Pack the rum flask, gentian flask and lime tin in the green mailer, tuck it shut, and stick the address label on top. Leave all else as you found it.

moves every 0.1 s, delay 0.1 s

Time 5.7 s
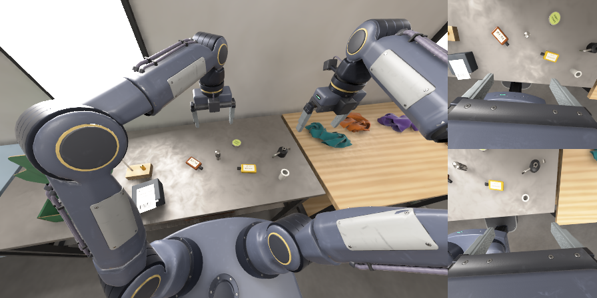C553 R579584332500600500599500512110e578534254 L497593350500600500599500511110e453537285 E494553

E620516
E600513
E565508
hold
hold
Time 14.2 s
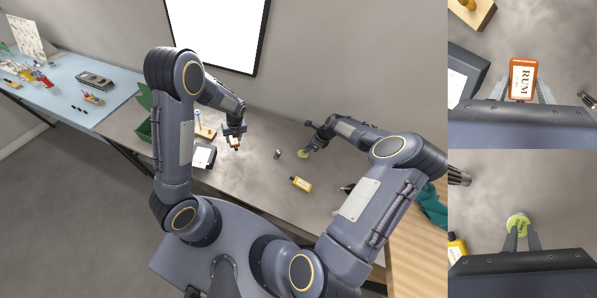C557 R611671358492599507562500579016e600571290 L512657364503600503598496520051e476541320 E525557

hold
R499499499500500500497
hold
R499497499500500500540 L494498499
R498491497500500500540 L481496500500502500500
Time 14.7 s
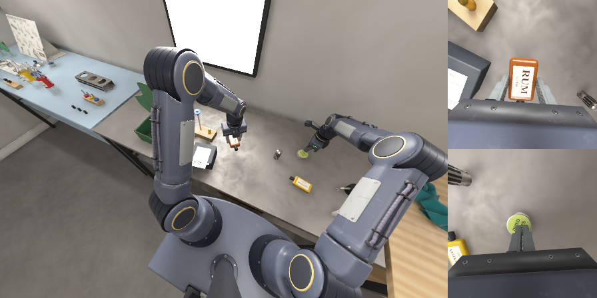C557 R611671358492599507562500579002e600571290 L512657364503600503598496520051e476541320 E525557

R497484496500500500540 L466494502500504499500
R497478496500500500540 L453493503500507499500
R497477496500500500540 L445492503500509499500
R498479497500500500540 L441492503500511498500
R498487497500500500540 L439491504500511497500
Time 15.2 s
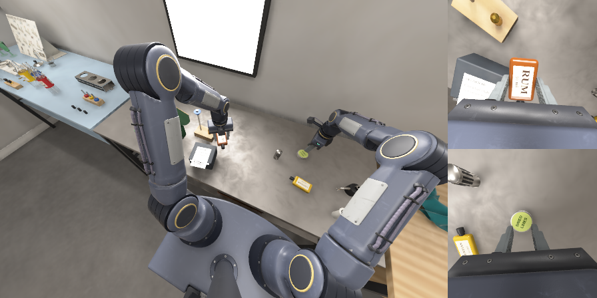C557 R610663357492599507562500579042e599566287 L494654365505600502599495511051e462539317 E525557

R499499498500500500528 L438491505500510497500
R500508498 L440492505499509498500
L439492506498506499500
R500502499 L440493508498503499500
L439494511
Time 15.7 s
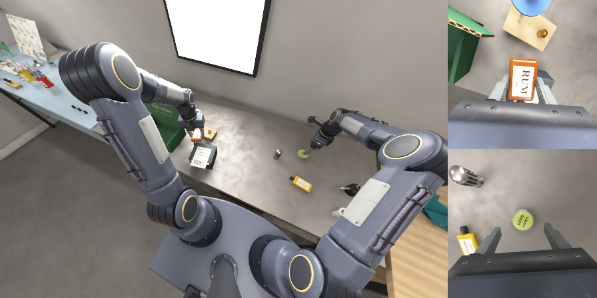C557 R610662356492599506562500579084e599565286 L463650368510600500599490495051e445538312 E525557

L441496514500502501500
L441497518501504502500
L443498520503506502500
L441498522504508502500
L442499523504511502500
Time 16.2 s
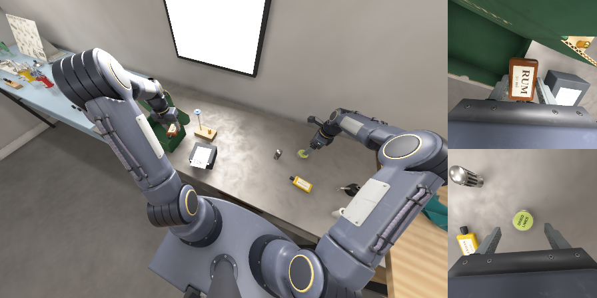C557 R610662356492599506562500579084e599565286 L431648377509600500599491489051e438542315 E525557

L443500526505513503500
L446502528506513503500
L450505529506514503500
L461507528505513503500
L476509525504510502500
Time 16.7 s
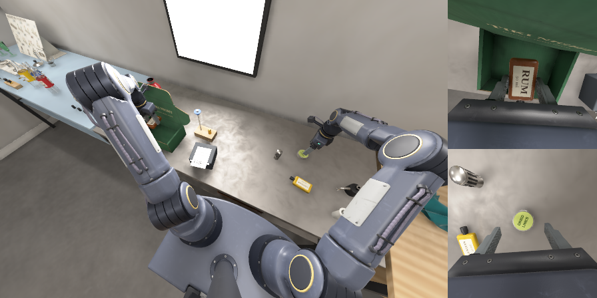C557 R610662356492599506562500579084e599565286 L402649391506600506594497467051e429553325 E525557

L490508519503506501500
L498505509501503501500
hold
hold
hold
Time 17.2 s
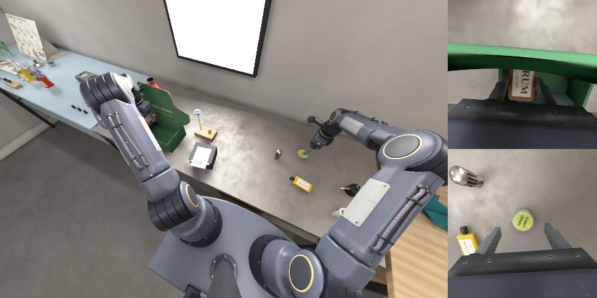C557 R610662356492599506562500579084e599565286 L396653399505599509590500457051e426561330 E525557

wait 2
R501500498 L501498498
L502497498
R502500498
R501500499
hold
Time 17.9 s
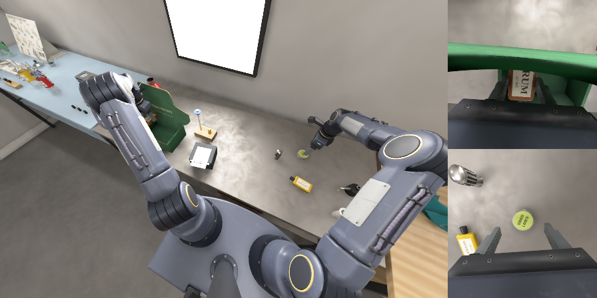C557 R611663356492599506562500579084e599565286 L396653399504599509590500457051e426561330 E525557

R500500499
R500508499
R500519499
R500530498
R501534499
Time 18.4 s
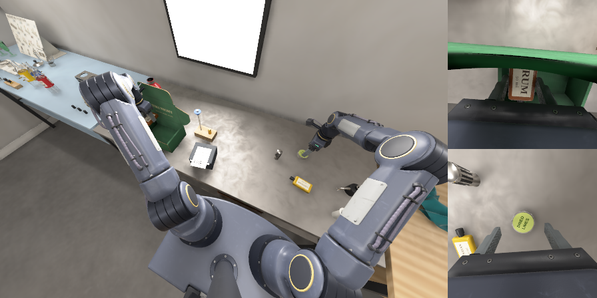C557 R610668356492599506562500579084e600567287 L396653399504599509591500457051e426561330 E525557

R501530499
R500522499
R500512498
hold
hold
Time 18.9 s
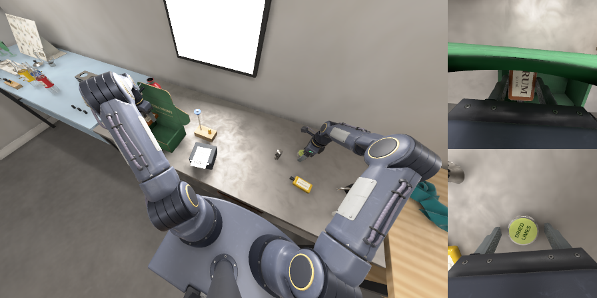C557 R610680356492599506562500579084e601574291 L396653398504599509590500457051e426561330 E525557

R500499499500500500492
L500499499
hold
R500499499500500500492
hold
R501500499500500500492
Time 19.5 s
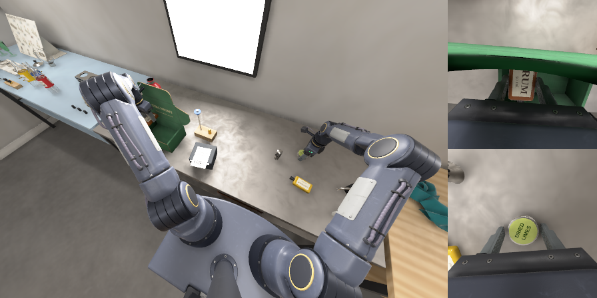C557 R610680356492599506562500579069e601575291 L396653399504599509591500457051e426561330 E525557

R501500499
R501499499500500500492
R500499499
R500499499501500500492
hold
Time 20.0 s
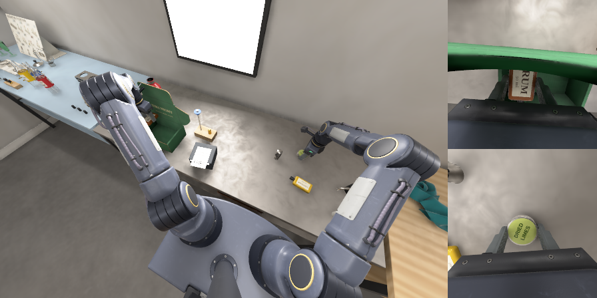C557 R610680356492599506562500579056e601575291 L396653399504599509591500457051e426561330 E525557

hold
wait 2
L501511498
L501525498
L500538499501500500500
L500542499
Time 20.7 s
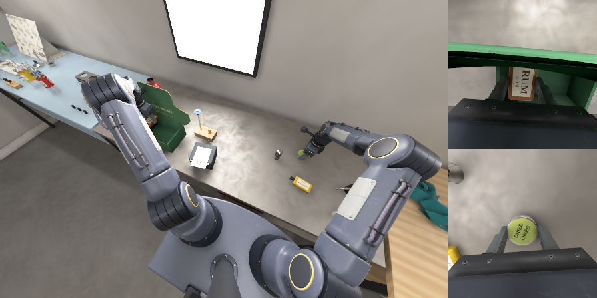C557 R610680356492599507562500579056e601574291 L396658398504599509590500457051e425563331 E525557

L501538499
L501530499
L501523499
L500518498500500500510
L500510498500500500508
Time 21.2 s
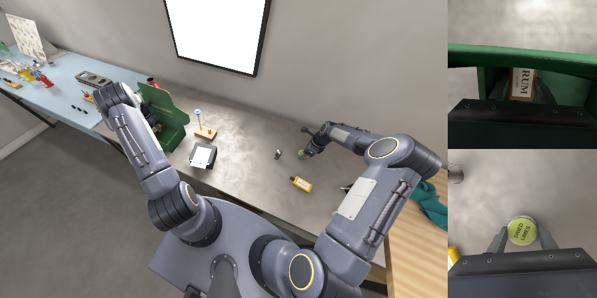C557 R610680356492599507562500579056e601574291 L396676399504599510591500458051e423572336 E525557

hold
hold
hold
hold
hold
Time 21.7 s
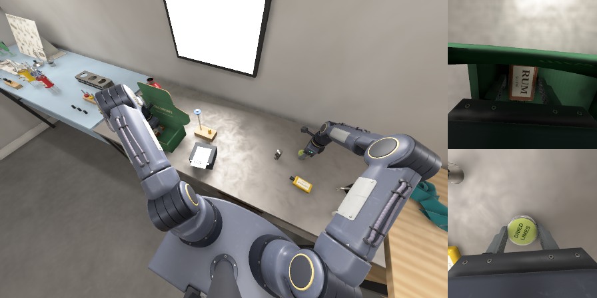C557 R610680356492599507562500579056e601574291 L396679398505599510591500458061e423574337 E525557

hold
hold
hold
R501484498 L501484499
R502469498 L502470499
R505460497501499500500 L502458498
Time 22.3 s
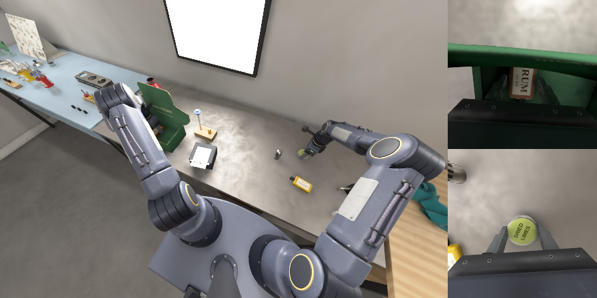C557 R611676356492599507562500579056e601573290 L396675398504599510591500458059e423572336 E525557

R511462494503499501500 L502456497
R525470490506500503500 L502455497500498500500
R538480485510500504500 L505458493499497500503
R549489482515497503500 L514463483500495500500
R552494482518494500500 L524471471500493501505
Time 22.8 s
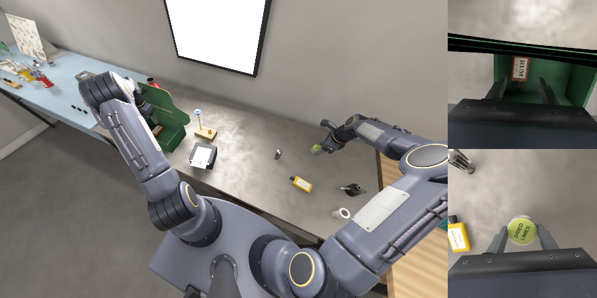C557 R622661352488598517561493579056e606564279 L398654397504599510592500460059e426560329 E525557

R546496484516495498500 L532477461501493501500
R534497487512497498500 L540483456501493501500
R517498493506498499500 L543489454501494501500
R505499497 L545493456500495500500
L547495456499495500500
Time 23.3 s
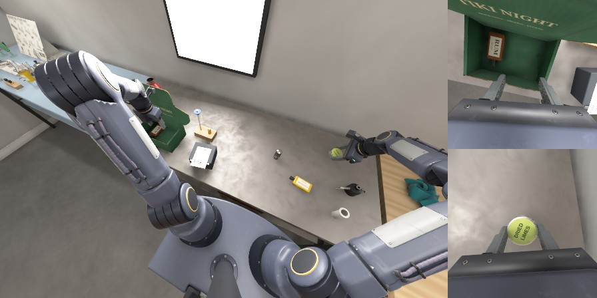C557 R640660346488592537555476580056e618565264 L417644376501599512596503472064e435541311 E525557

L549497457499495500504
L550499459499496500500
L552500462499496500505
L554501466499496499500
L557502468498496499500
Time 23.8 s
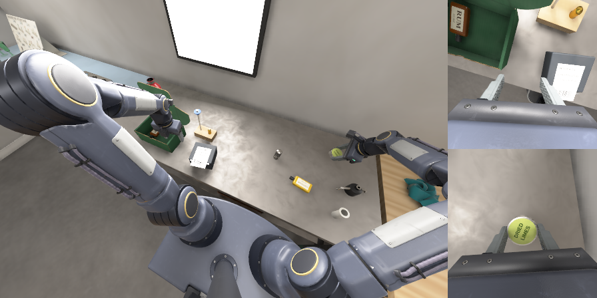C557 R640660346488592536555476580056e618566264 L443644356499599511598503480069e438532293 E525557

L558503472498496499500
L559504476497496498500
L560506479497495498500
L560506481497495498504
L562506484496495498500
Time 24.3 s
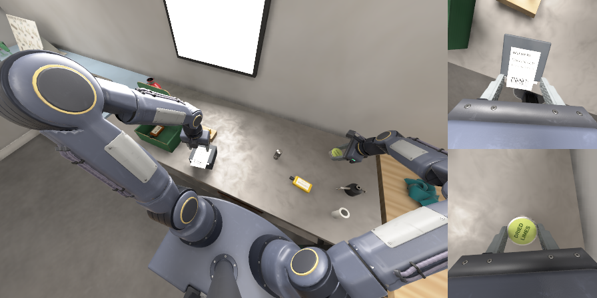C557 R640660346488592536555476580056e618566264 L477646342500600507599501488069e441532295 E525557

L564507486496495498505
L564507488496494498500
L564507489497493497500
L564506490497492497500
L563506490497491498500
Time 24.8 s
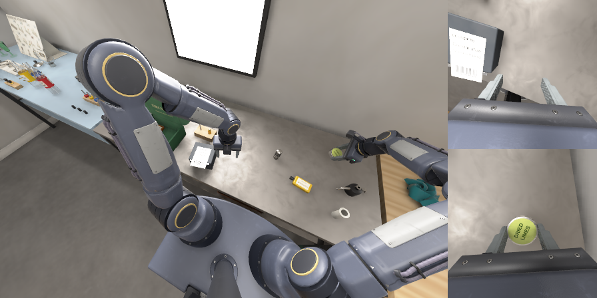C557 R640660346488592536555476580056e618565264 L510650336503600501600497499074e459535311 E525557

L564506490497490499503
L563506489497489499500
L564506488498488499500
L562505487499486500500
L562504486499484500500
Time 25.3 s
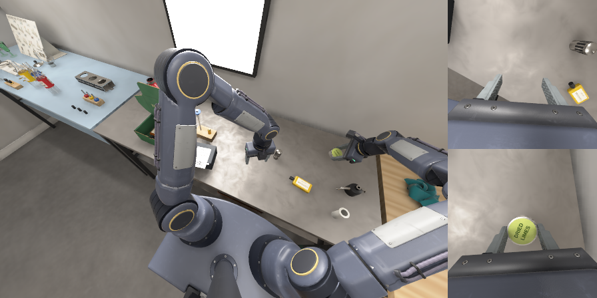C557 R639660346488592536555476580056e617565264 L540653331503600497599497517077e480540317 E525557

L562504484500483500500e550518495
L560504483501482501500e549520491
L559504482501481502500
L559504480501479502500
L558506479502478501500
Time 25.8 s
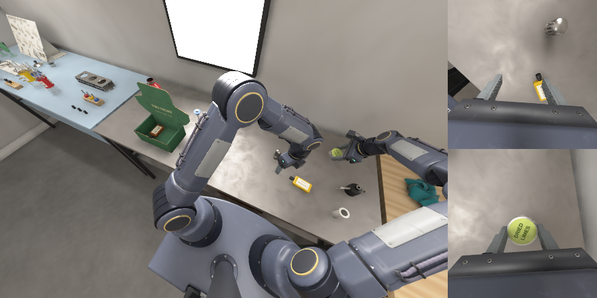C557 R639660346488592536555476580056e617565264 L573655322501600498588500548077e507550312 E525557

L554508479503477501500
L550511480503477502500
L538514484502480501500
L523515490502485500500
L509509496501492500500
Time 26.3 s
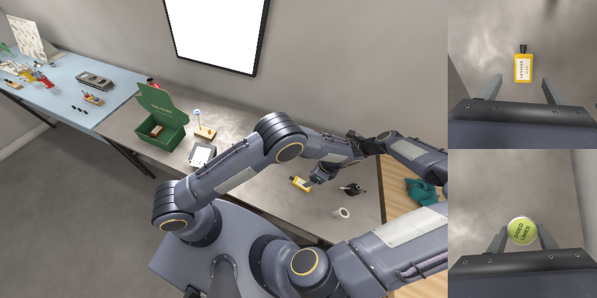C557 R639660346488592536555476580056e617565264 L597661313497600502564501577077e529565300 E525557

hold
hold
L498499500500500499500
hold
hold
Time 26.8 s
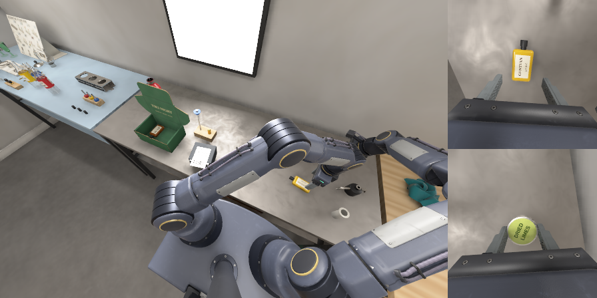C557 R639660346488592536555476580056e617565264 L599663312497600502560500580077e532569298 E525557

hold
hold
R498499500 L498499500
R497498500 L497500501
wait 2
R499499500
hold
L498503500501500501500
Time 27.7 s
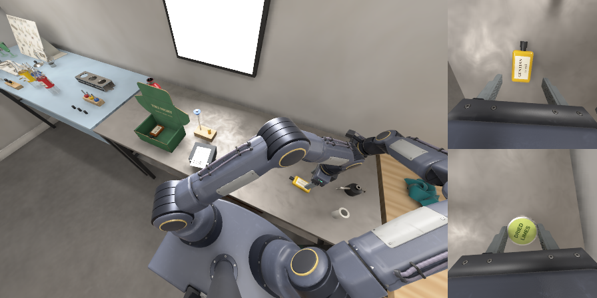C557 R639660347488592536555476580056e617565264 L599663312497600502560500580077e532568298 E525557

L495512502503500503500
L494523503504500504500
L495531502503500503500
L496533501
L498526500
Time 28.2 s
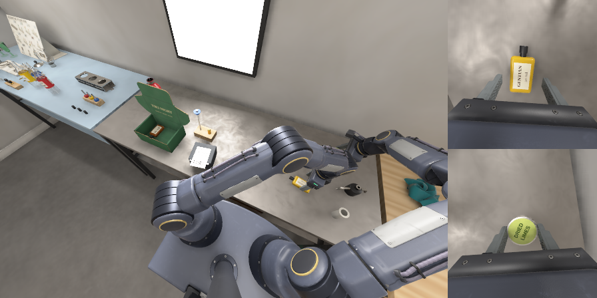C557 R639660347488592536555476580056e617565264 L597674313492599506560500580077e535574297 E525557

L498517500
L499507500
hold
hold
L499499499500499500492
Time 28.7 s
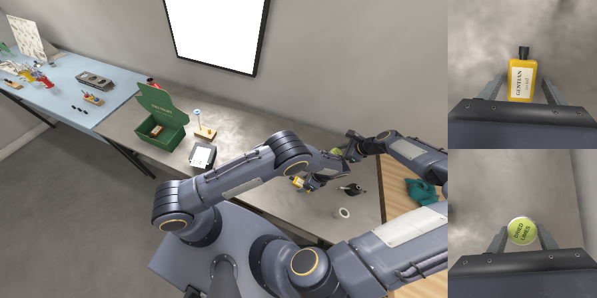C557 R639660347488592536555476580056e617565264 L597680314492599506560500580077e537578297 E525557

hold
hold
hold
L498499500500501500492
hold
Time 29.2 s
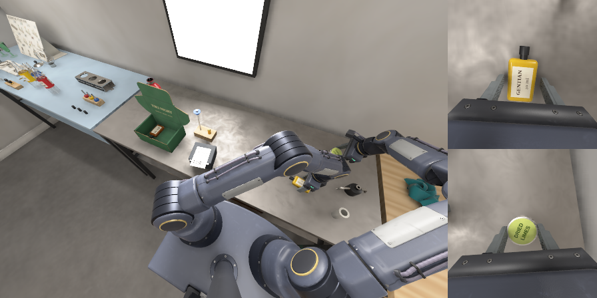C557 R639660347488592536555476580056e617565264 L597680314492599506559500581063e537578297 E525557

L498499500500500500492
L499499499
L499499499501500500492
hold
L498499500500500500500
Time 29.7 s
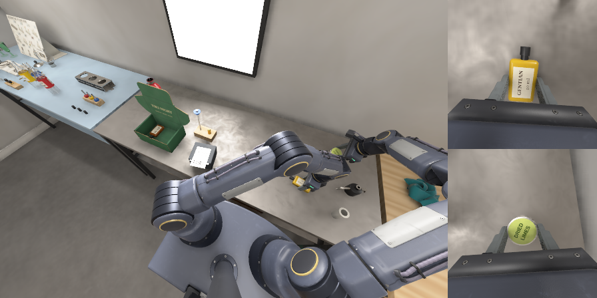C557 R639660347488592536555476580056e617565264 L597680314492599507560499580051e537578297 E525557

hold
L499499500500500500492
L499499499
hold
hold
hold
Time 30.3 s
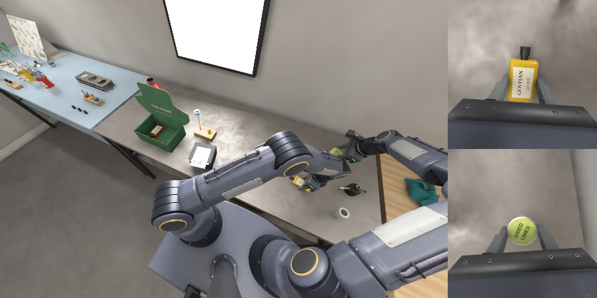C557 R639660347488592536555476580056e617565264 L597680314492599507560500580051e537578297 E525557

R493486502498498500500 L499487500
R487474504497497500500 L499474500
R485469505497496499500 L498462501500502499500e489480504
R487474504497496500500 L496458504499506500500
R492483503 L494458511498513500500
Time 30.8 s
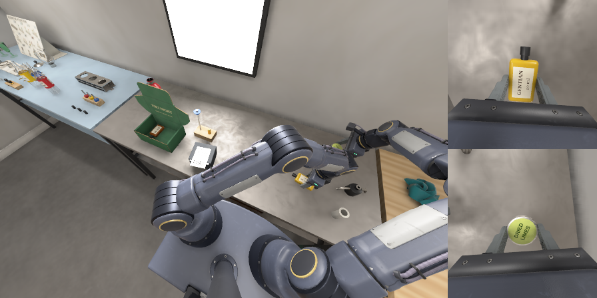C557 R634651348487594532551479583056e614561265 L597669314492599507561499579051e535573297 E525557

L491465519498519500500
L489471526499524499500
L487476531500527499500
L486477534500528499500
L485477534500527499500
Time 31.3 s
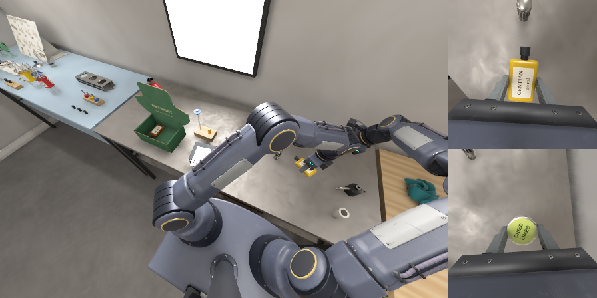C557 R633648349486594531550480584056e612560265 L592653326496600507587500549051e525563305 E525557

L486480528500522499500
L488485520500515499500
R499498499 L493491510500508500500
L497496503
hold
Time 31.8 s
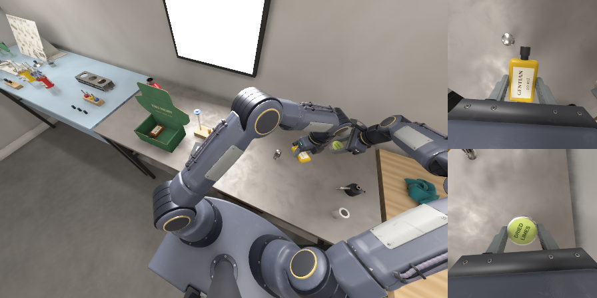C557 R634648349486594531550480584056e613560265 L587646337499600507597499522051e517559312 E525557

hold
hold
B499503500
B497510500
L498499500500500499500 B495518500
L496498500 B493525500
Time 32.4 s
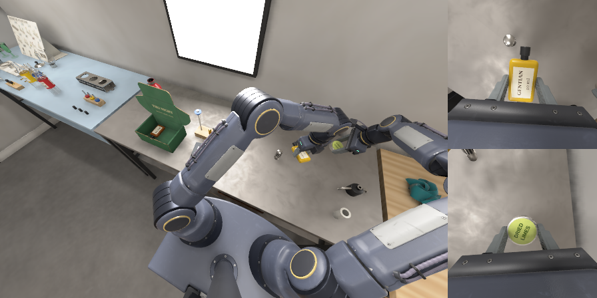C557 R633648349485594531550480584056e612560265 L587646337499600508597500522051e517559312 E525557

B491532500
B490537499
B488543499
B486550500
B485556500
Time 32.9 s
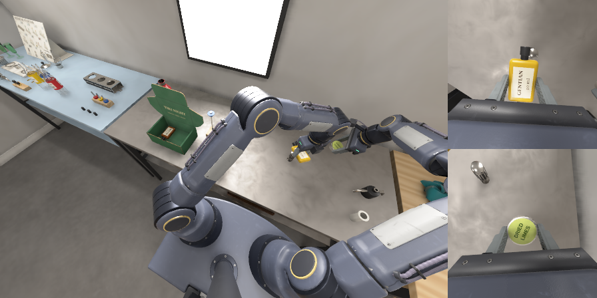C557 R633648349485594531550480584056e614560265 L587646337499600508597499522051e518558312 E525557

R496498500500500499500 L497498500 B484559500
B483564499
B481568499
B481568500
B480572500
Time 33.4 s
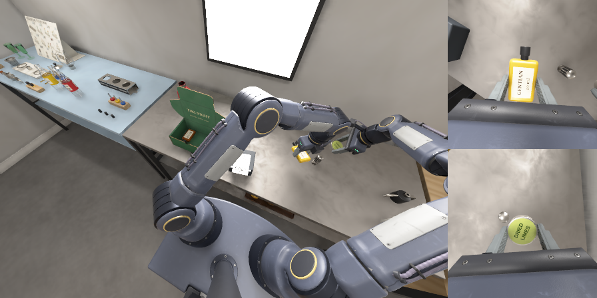C557 R633648349486594531550480584056e616560264 L587646337500600508597499522051e520558312 E525557

B481571500
B480572499
B480573499
B481570499
B481568500
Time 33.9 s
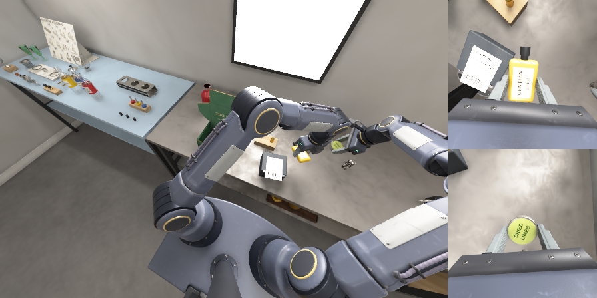C557 R634648349486594531550480584056e617560264 L587646337500600508597498522051e521558312 E525557

R501500499 B481567500
B482563500
B484559500
B485554500
B487550499
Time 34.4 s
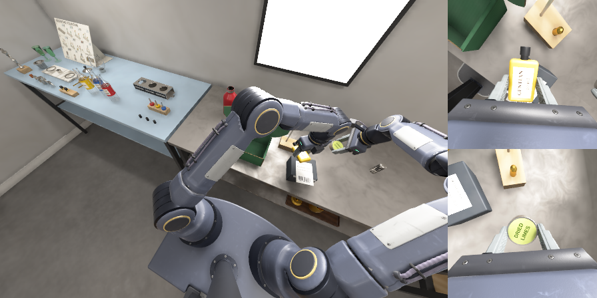C557 R634648349486594531550480584056e616560264 L587646337500600508597499522051e520558312 E525557

B489543499
B490537500
B491530500
B493523500
B496516500
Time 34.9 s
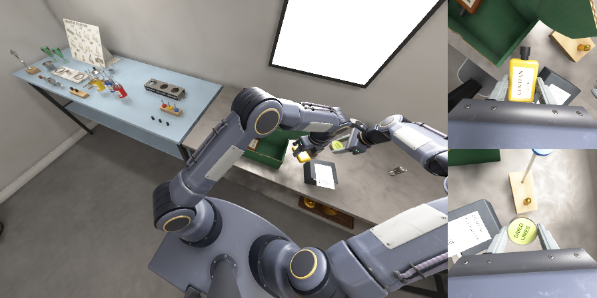C557 R634648349486594531550480584056e614560265 L588646337500600508597499522051e519559312 E525557

B498509500
hold
hold
hold
hold
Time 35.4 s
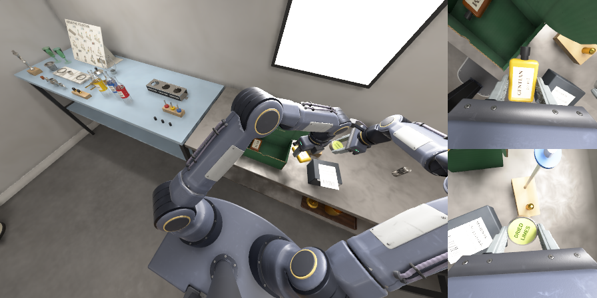C557 R634648349486594531550480584056e612560265 L587646337500600508597499522051e517559312 E525557

hold
L489500507501509500500
L478502515501518500500
L468503520500526500500
L464504521499530501500
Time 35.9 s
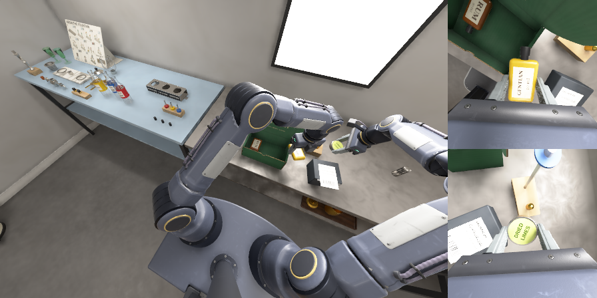C557 R633648349486594531550480584056e612560265 L582647341501600509600499506051e513557314 E525557

L467506522500530501500
L474508522502526500500
L485511522502519500500
L495513520502512500500
L500510512501506500500
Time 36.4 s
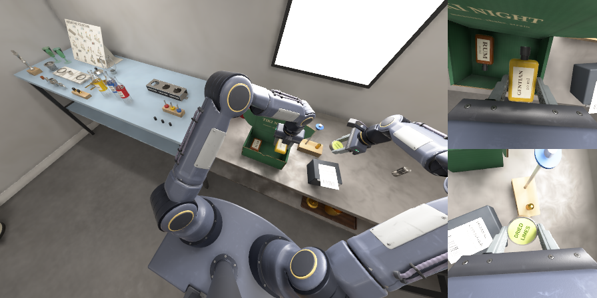C557 R634648349486594531550480584056e613560265 L570651353504600509592500462051e502555324 E525557

hold
L499499500
hold
L499501500
L499511500
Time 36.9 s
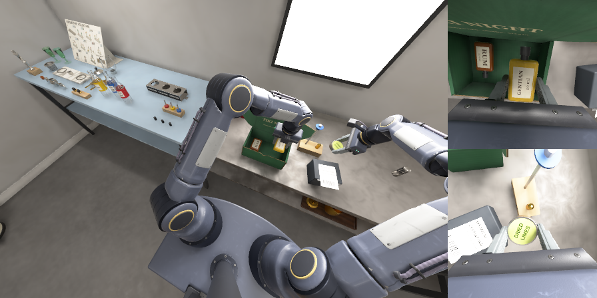C557 R634648349486594531550480584056e613560265 L570653355504599510591500459051e502557326 E525557

L499524500
L499537499
L499543499
L499539499
L499529500
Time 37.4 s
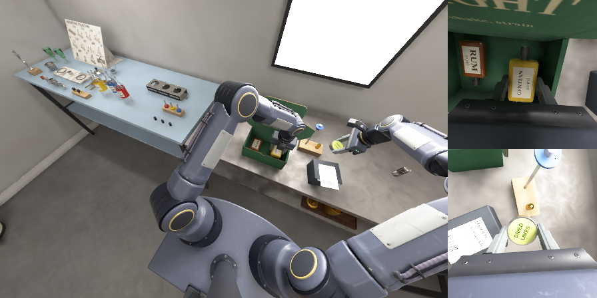C557 R634648349486594531550480584056e613560265 L570670355504599509591500459051e507564328 E525557

L499522500
L499518500500500499510
L499511499500500500508
hold
hold
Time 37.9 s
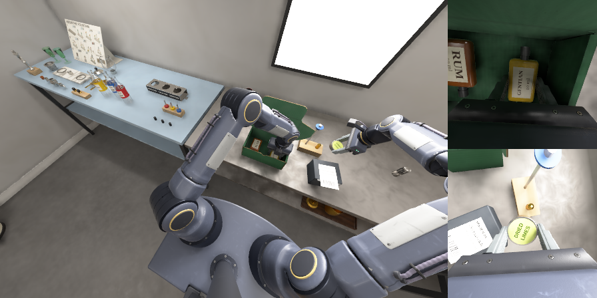C557 R634648349486594531550480584056e613560265 L570679355504599509591500459051e511570330 E525557

hold
hold
hold
hold
L498485500500501499500e492494502
R497499499 L497471500e487486500
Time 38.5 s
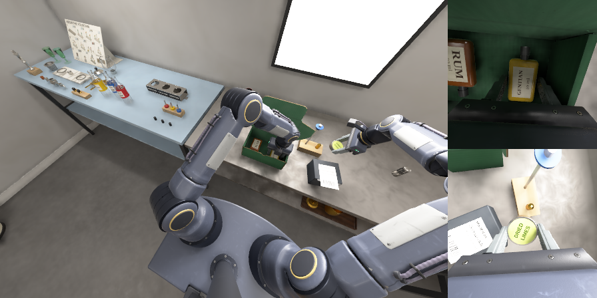C557 R634648349486594531550480584056e612560265 L570679355504599509591500459059e511570330 E525557

R485499498499500500500 L496460500e485480497
R471499496498499500500 L497457499e486480494
R456499495497498499500 L497455500500502499500e484481495
R447499494495497499500 L496455501500505498494
R441499495494496500500 L487453504499512494500
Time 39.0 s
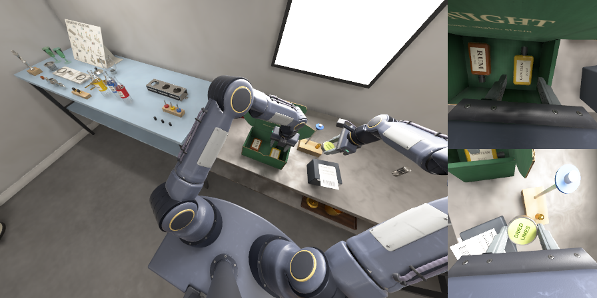C557 R620648347486595528549482586056e609556265 L569658356506599509590499456059e503560328 E525557

R439501495494496500500 L478453508499519490492
R438501498495498498500 L470458512500522488500
R438501502496499497500 L467464514501523488496
R440500507496499497500 L466471515501521488500
R441500511495499498500 L467475516501520489497
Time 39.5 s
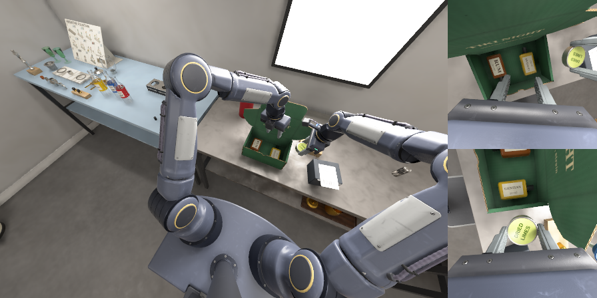C557 R590649347488598518545489589056e597549269 L557636361527596504568484428047e478549329 E525557

R442499514494499499500 L467477517501519489500
R445500516494499499500 L468479517501519490496
R452503519495498499500 L468481520500519492500
R461506521495498499500 L468483522498519492496
R476509519496499500500 L468486526497520492500
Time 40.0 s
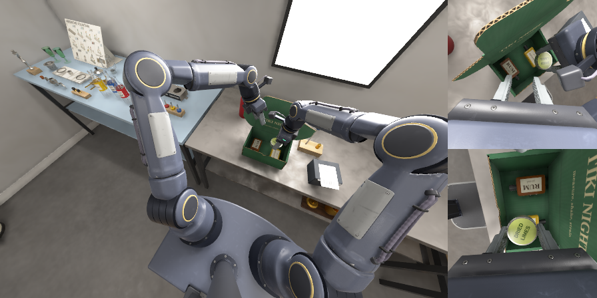C557 R560650357491599507542498591056e580552286 L538624372544589491533474409036e452551332 E525557

R489510516 L467489530497522492495
R497506509499500500500 L468494534498523490500e487536528
L472501535500523488500e492541529
L476509535505521485500e493541526
R501500498 L484514530509520483500e495540522
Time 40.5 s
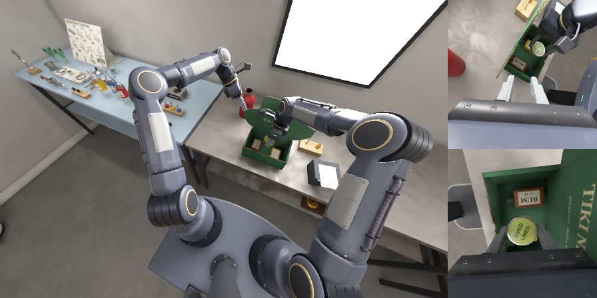C557 R557653361491599504542500591056e578557291 L524623388552581472494470405031e446565341 E525557

L490519525512518482500
L497523520513517481500
L504523511512513484500
L510519503509510488500
L509509498505505494500
